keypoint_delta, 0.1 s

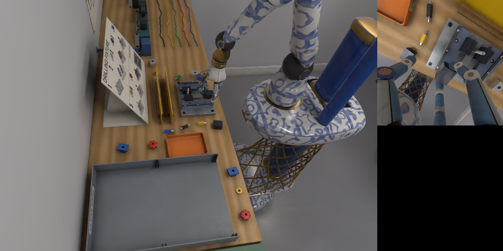R 151 806 799, -10 99 -10, -11 9 99, 64, tips 0 -61 147, 26 14 153, -26 13 153. Base. Camera 910, 6 79 61, 100 -7 0

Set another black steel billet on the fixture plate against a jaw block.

R494509525497501515495498485t500500500i492498498m509498498 B500500500
